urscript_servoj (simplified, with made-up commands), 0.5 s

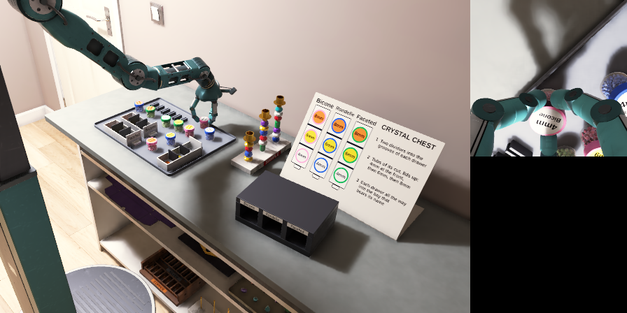R joints 7 35 50 18 -49 151, 630 -39 895, 0 0 -100, -97 -26 0, 27, tips 0 -12 153, 10 6 153, -36 21 153. Torso joints 805. Base. Camera -388 -1073 1728, 62 54 -57, 68 -74 3
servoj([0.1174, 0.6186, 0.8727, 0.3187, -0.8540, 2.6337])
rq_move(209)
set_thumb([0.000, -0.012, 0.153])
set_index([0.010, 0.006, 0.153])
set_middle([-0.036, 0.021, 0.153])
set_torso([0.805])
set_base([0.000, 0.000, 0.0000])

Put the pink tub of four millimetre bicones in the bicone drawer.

servoj([0.1031, 0.5322, 1.2071, 0.3120, -1.1072, 2.6518])
rq_move(235)
set_thumb([0.000, -0.010, 0.152])
set_index([0.008, 0.004, 0.153])
set_middle([-0.027, 0.016, 0.151])
set_base([0.000, 0.000, 0.0005])
